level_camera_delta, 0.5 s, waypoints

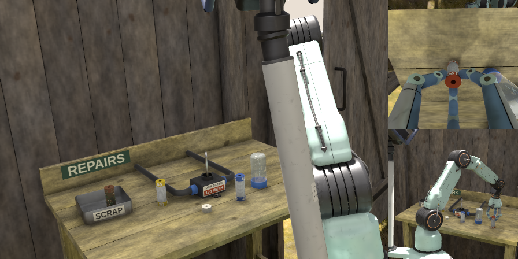R 295 529 1367, 0 100 -1, -100 0 0, 24, tips 0 -21 146, 18 10 146, -17 10 145. Base. Camera 1426, -2 28 96, 100 7 0

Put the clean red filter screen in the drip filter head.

R497463500500500500485t500516492i479489488m520488488
